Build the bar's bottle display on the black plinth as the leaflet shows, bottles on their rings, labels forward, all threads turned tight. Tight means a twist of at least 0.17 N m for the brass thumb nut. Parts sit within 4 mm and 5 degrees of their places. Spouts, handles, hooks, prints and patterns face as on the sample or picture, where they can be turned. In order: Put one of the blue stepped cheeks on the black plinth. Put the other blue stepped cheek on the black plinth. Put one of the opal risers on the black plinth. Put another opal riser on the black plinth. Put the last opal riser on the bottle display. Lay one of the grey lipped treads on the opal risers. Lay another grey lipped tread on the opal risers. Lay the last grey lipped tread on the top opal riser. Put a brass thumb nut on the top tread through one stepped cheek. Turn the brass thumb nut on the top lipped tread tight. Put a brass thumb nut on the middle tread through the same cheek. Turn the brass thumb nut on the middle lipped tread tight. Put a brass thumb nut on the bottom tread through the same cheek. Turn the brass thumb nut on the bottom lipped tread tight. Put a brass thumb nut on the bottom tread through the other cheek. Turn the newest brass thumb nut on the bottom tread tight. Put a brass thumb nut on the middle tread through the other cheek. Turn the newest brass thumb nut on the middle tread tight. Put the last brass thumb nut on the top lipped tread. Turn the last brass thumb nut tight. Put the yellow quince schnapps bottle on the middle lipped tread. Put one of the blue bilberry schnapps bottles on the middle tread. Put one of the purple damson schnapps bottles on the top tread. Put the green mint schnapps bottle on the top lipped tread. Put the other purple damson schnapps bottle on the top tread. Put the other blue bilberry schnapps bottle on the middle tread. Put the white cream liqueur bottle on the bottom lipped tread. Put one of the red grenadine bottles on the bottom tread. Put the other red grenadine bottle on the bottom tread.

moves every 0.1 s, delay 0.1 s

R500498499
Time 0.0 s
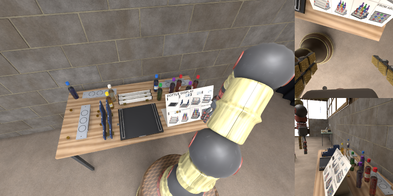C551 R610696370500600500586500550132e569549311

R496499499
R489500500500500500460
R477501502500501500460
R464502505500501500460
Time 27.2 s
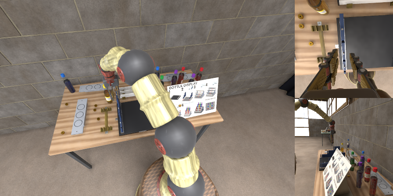C551 R445686404502600500598498520030e496564328

Re499509502
Re499509502
R502499499e499509502
Re499508502
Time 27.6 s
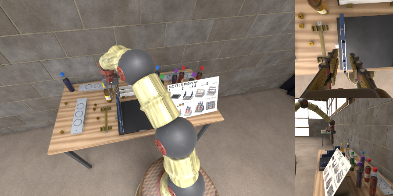C551 R445683404502600500598498520030e497562327

Re498507503
hold
R501498500
hold
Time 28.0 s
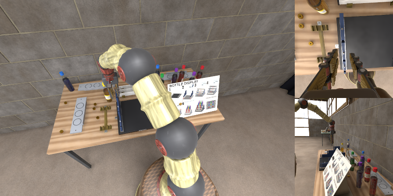C551 R445681404502600500598498520030e497562327

B501499500
B505493500
B511483500
B517473500
B523464500
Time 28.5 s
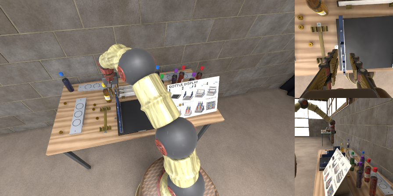C551 R446681405502600500598498520030e498562329

B528457501
B532451501
B535447500
B536444500
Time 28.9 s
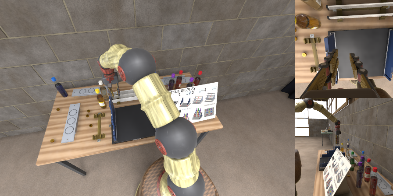C551 R446682405502600500598498520030e497562328

B536445500
B534447500
B532451500
B528456501
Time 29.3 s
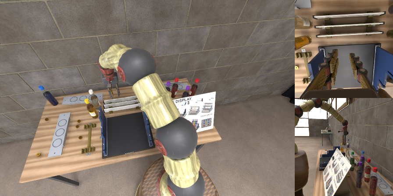C551 R445682404502600500598498520030e497562326

B524463501
B518472500
B512482500
hold
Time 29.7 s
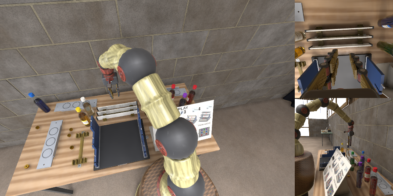C551 R445682403502600499598499520030e496562325

hold
hold
hold
hold
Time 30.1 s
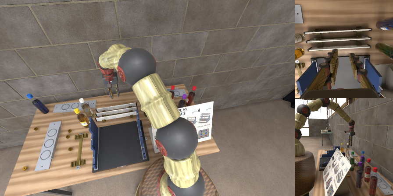C551 R445681404502600500598498520030e497561327

hold
hold
hold
hold
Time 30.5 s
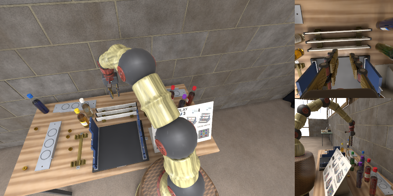C551 R445682404502600500598498520030e497562327

hold
hold
R501504499500497500500
R500510497500492500500
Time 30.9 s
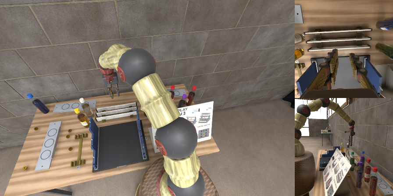C551 R445682404502600500598498520030e497562327

R500519494500484501500
R499525493500477501500
R499530492500469501500
R498531493500464500500
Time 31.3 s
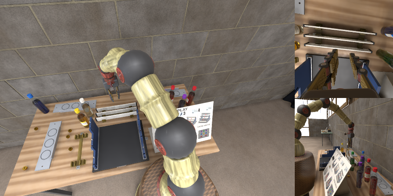C551 R444691402501600500589499546030e494566329

R499531492500461500500
R498529493501461501491
R498528493501461501500
R499529492500461500500
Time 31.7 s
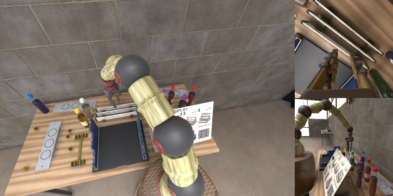C551 R443703399501600500556499583030e492569330

R498530492500462500500
R498530493501465501500
R499528493501471501500
R500523494500477500500
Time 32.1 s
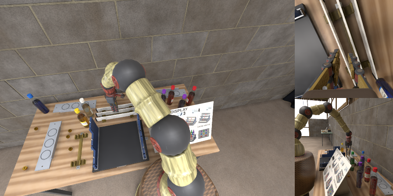C551 R442717396500600501505499600021e489576333

R499515496500485500500
R500511496500492500500
hold
R501500499501499501500
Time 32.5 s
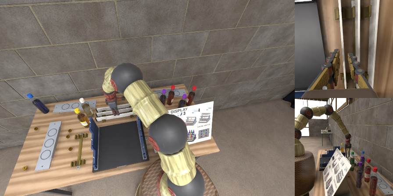C551 R442725394500600501480499598021e487580334

hold
R502498499500500500500
hold
R501498500
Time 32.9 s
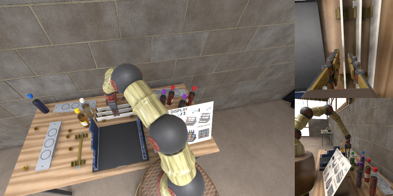C551 R441725394500600501479499598021e487580334

R501499500
R501504500
R502510499
R502516499
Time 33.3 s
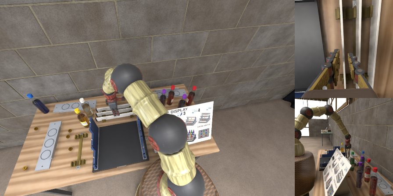C551 R441726395500600501479499598021e486581335

R501518500
R501516500
R501510499
R502504499
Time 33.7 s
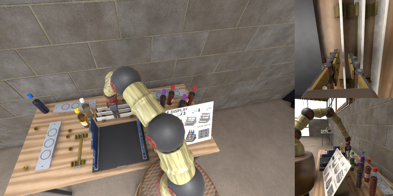C551 R442734394500600501480499598021e485586337

hold
hold
R501498499500500500479
hold
hold
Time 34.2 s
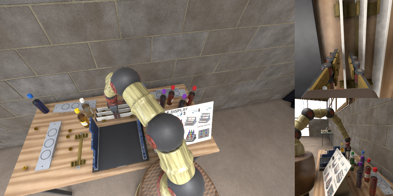C551 R442735394500600501480499598021e484587337

hold
hold
hold
hold
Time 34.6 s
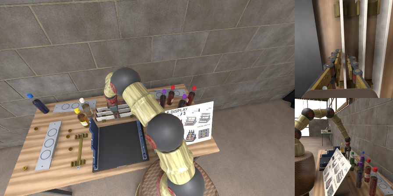C551 R442735394500600501479499598011e484587337

hold
hold
hold
hold
